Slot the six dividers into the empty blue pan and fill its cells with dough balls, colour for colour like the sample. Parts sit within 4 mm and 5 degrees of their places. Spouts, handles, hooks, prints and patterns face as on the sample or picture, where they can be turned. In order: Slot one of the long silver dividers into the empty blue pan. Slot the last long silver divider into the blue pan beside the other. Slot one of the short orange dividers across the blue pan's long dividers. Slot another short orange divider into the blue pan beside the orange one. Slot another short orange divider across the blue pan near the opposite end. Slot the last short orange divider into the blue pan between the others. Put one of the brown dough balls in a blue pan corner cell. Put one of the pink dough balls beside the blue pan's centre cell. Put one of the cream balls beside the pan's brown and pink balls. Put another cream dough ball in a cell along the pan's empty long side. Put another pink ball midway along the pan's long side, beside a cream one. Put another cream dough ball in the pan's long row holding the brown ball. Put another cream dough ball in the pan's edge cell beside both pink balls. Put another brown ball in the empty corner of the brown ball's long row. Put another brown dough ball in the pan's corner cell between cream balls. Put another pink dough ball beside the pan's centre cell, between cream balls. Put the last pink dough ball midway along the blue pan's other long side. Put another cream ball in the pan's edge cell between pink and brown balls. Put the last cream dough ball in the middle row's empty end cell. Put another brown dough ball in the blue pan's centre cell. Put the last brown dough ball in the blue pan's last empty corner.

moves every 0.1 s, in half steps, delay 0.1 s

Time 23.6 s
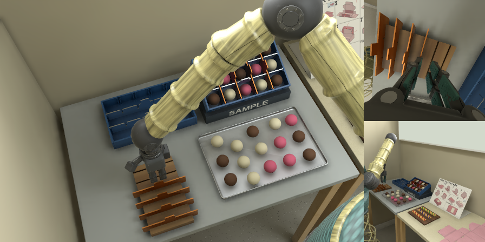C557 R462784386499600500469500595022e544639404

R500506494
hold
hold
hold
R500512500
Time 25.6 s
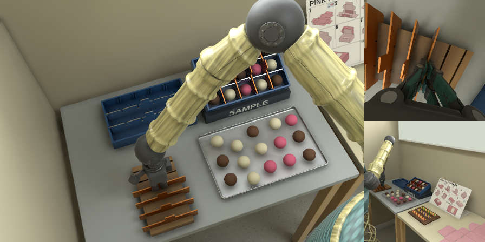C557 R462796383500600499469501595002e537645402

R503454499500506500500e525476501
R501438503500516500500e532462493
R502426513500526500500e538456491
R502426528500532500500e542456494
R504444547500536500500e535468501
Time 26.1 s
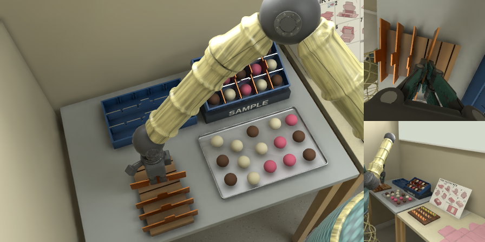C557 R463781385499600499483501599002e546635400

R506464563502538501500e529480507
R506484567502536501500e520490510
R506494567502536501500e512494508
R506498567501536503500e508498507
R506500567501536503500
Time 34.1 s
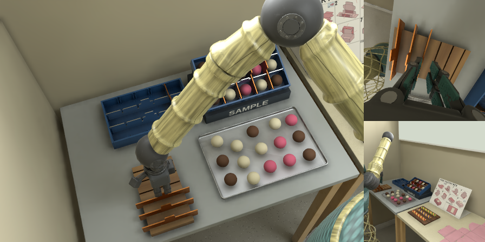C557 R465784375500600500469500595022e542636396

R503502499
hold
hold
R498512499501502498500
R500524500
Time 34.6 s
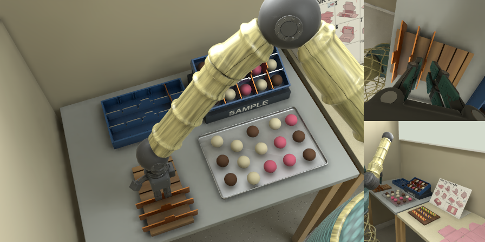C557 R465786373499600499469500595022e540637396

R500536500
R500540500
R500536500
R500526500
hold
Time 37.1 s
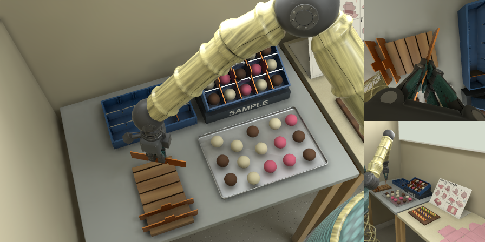C557 R462774400498600500529500596002e549631399

R494500567502536501500
R494498567502536501500
R494498567502536501500
R494500567502534501500
R493500569503536503500
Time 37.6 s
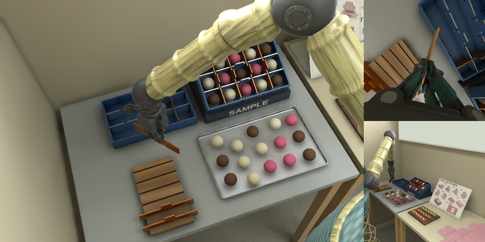C557 R461774419498600502560500580002e547634401

R493498569503536503500e496512513
R492498571502536501500e495516517
R493500575502536501500
R492500579501536503500
R491498581501536503500
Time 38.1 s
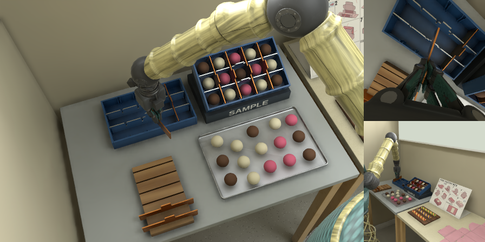C557 R459774440498600504584500554002e545639405

R493504582502532501500
R492512579502528501500
R494518561502520501500
R497520530
R499516510
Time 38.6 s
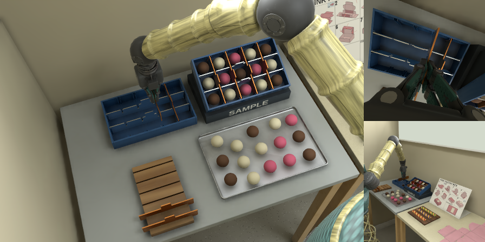C557 R457777460499600505595500531002e542647411

R500506500
hold
hold
hold
R502520501499500502500
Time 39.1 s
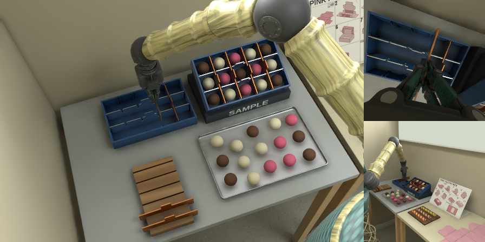C557 R457779460498600505595500531002e541648411

R502540501
R502538501
R500524500
R501514498
R501512498
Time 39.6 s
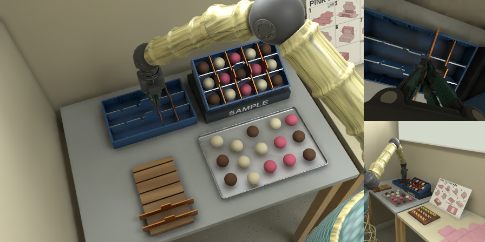C557 R457787460498600505595501531002e539652413

R501510496
R502506492
R502504494496500499500
R500504500492500498500
R499508502492500498500
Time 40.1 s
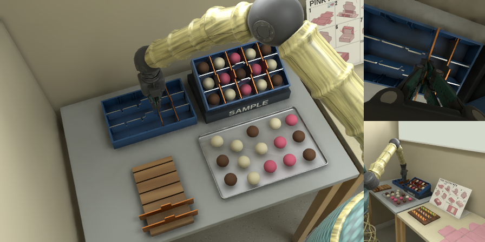C557 R457789460498600503595501531002e539653413

R499514502494498498500
R499520502
R499530502
R499532502500500500500
R502530501e495520511
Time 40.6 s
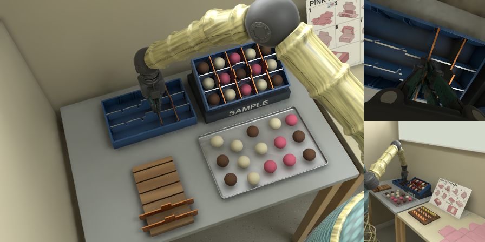C557 R457795460499600499595501531002e539658417

R500516500e500512508
hold
R500504500
hold
R500504500500500500516
hold
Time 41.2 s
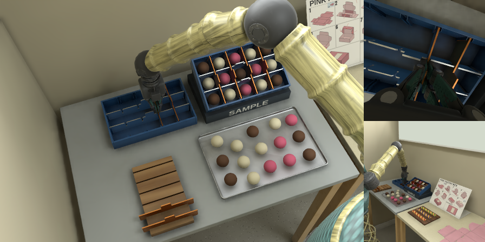C557 R457797460499600499595501531002e538661419

R500500500
hold
R500494500
R500488500
R500476500
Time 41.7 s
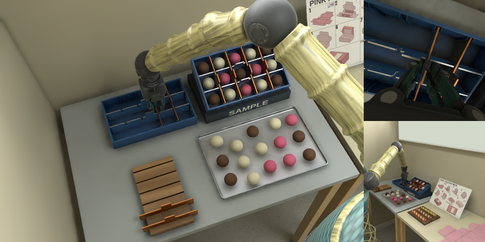C557 R457797460499600499595501531022e538660419

R501456498
R501442496500498500500
R502444482500490500500
R504458461500482500500
R506474439501472498500
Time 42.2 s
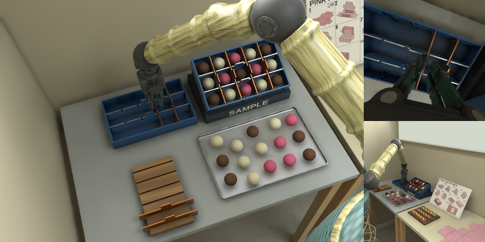C557 R457785457499600499593501536022e542651415

R509486423501466498500
R509494419500464500500
R509498423500464500500e512476487
R509502425498464499500
R508500429498466499500
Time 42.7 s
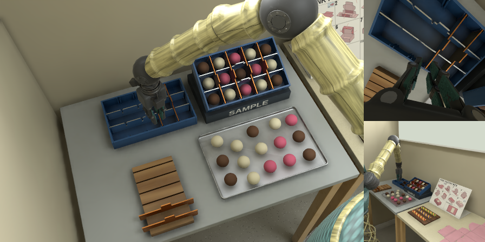C557 R459782439499600500579501562022e545644410

R507498431500466500500
R509500430500464500500
R509500432500464500500
R508500433498464499500
R508500435498464499500
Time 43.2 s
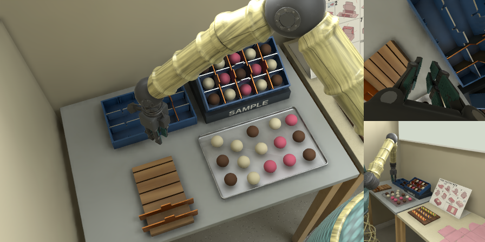C557 R462782419499600500553501585022e546639405

R506500433500464500500
R508500433500464500500
R509500432500464500500
R507500431500466500500e500494492
R507500431500466500500e498496493
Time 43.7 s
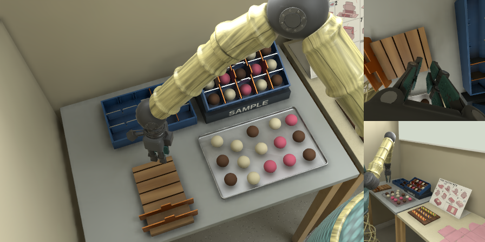C557 R464782401499600500521500598022e546636401

R508500429498464499500e496494486
R509500423498464499500e493494481
R511500419500464500500e492494479
R511500419500466500500e491494476
R509504419500470500500e486496472
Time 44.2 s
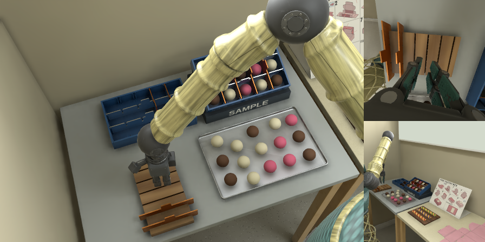C557 R466782380499600500487500599022e544634396

R509510425500476500500e482500471
R505514449
R502516473
R500510492498500499500
hold
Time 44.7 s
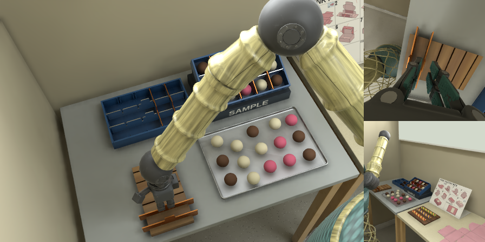C557 R468785364499600500470500595022e540634389

hold
hold
R503510499
R503524499
R500536500
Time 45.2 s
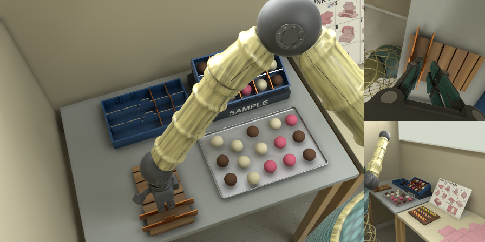C557 R469787364499600499469501595022e538635389

R500540500
R501536498
R500526500
hold
R500504500
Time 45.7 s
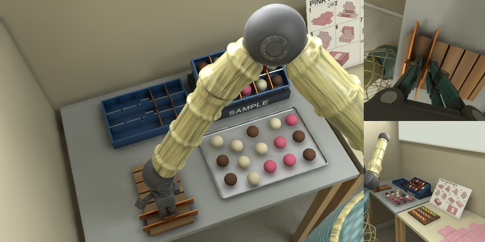C557 R468796364500600499469501595022e533639388

R500500500500500500478
R501500498
R501500498
hold
hold
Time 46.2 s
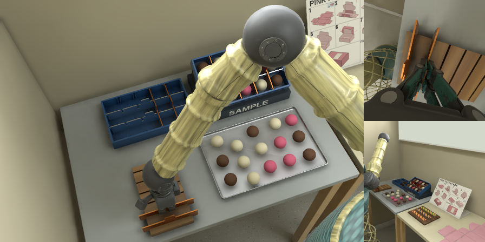C557 R468796364500600499469501595002e533640388

R500490500
R500474500
R500452500500506500500
R499434504500514500500
R493424517500524500500e544460506
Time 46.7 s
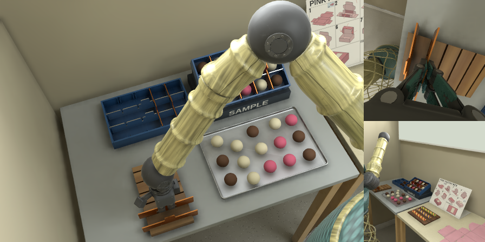C557 R468791364499600499471500596002e537636388

R485424533500530500500e545464510
R475444553499536502500e531480514
R468468568499538502500e514496515
R464488575502536501500e500508515
R466498575502536501500e493512510
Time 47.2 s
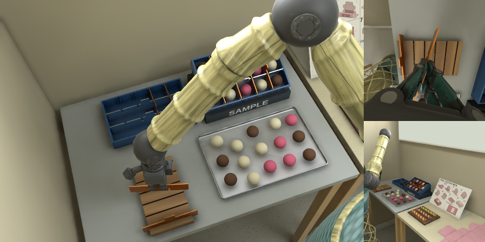C557 R463774375498600499500501600002e546629390

R467500571502538501500e489514507
R468498570501536503500e487514507
R468500568501536503500e486514504
R468500568501536503500e484516503
R468500568502536501500e484518505
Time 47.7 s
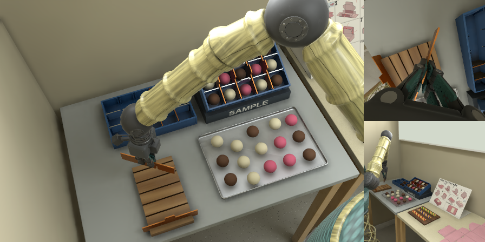C557 R453774397497600501539500592002e542634394

R468498568502536501500e484520505
R470500568501536503500e482520505
R468500568501536503500e481522507
R468498570502538501500e481526507
R468500570502536501500e479530508
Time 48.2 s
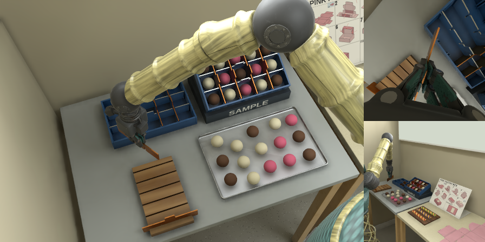C557 R445774414497600502566500576002e538639396

R465498573503536503500e478530510
R466498575501536503500
R464500581501536503500
R461502584501536503500
R462508580502530501500
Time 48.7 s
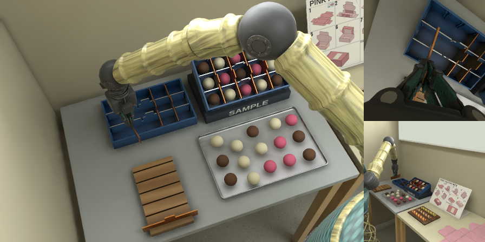C557 R434774438497600504589501545002e530653401

R468514568502524501500
R479520542
R492522518
R499514504502500501500
hold
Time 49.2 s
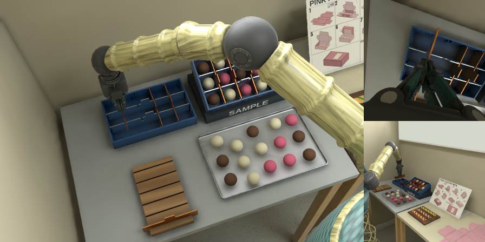C557 R429779451498600504595501531002e526663405

hold
hold
R500520500
R500538500
R500538500
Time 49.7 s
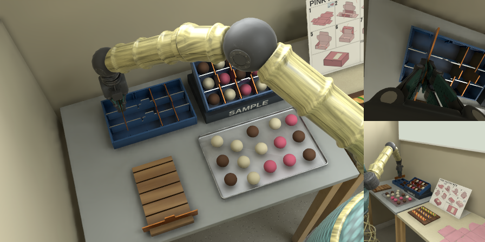C557 R428782451498600505595501531002e525665405

R499522502
R500514500
R501512498
R501510496
R502504492
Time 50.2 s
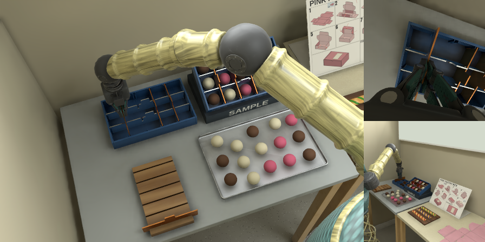C557 R428788451498600505595501531002e523668405

R504502495496500499500
R502506501492500498500
R499512504492500498500
R499514504494500498500
R499520502
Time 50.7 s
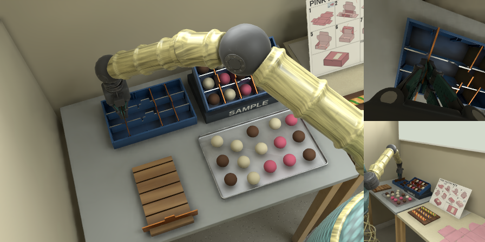C557 R428790451499600500595501531002e524671408

R500528500
R500532500
R500530500
R500518500
hold
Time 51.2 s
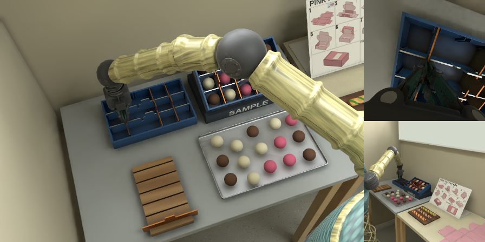C557 R428797451499600499595501531002e522676409

hold
R500504500498500499516
R500502500
hold
hold
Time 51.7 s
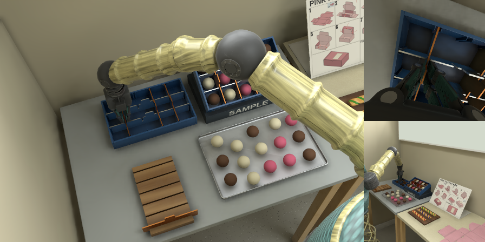C557 R428798451499600499595501531023e522676410

R500492500
R500480500
R500464500
R501446498e513470498
R505442489500494500500e518460495
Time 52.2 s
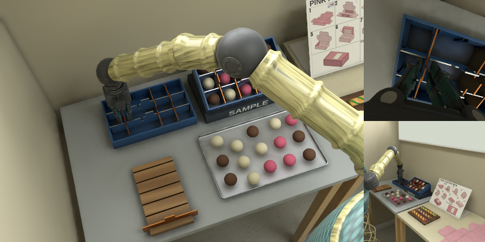C557 R428792451499600499595501531022e524672409

R513452473500486500500e518452489
R521468452500478500500e519448485
R530480430501470498500e522442482
R536490419500466500500
R536496419500464500500
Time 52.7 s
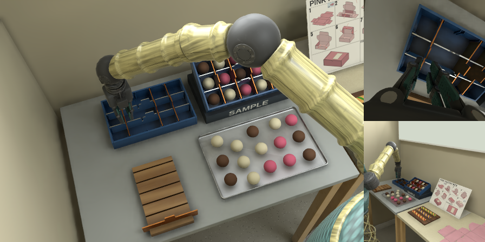C557 R433783441499600499589501546022e528660406

R535500423500462500500
R533500427501462498500
R532500430499464497500
R530500430498464499500
R530500432498464499500
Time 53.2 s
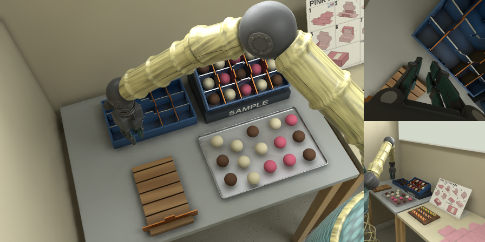C557 R442782420499600500567501574022e534648400

R530500432500464500500e516478495
R532500432500464500500e516480495
R530498432498464499500
R530500432498464499500
R530500432500464500500
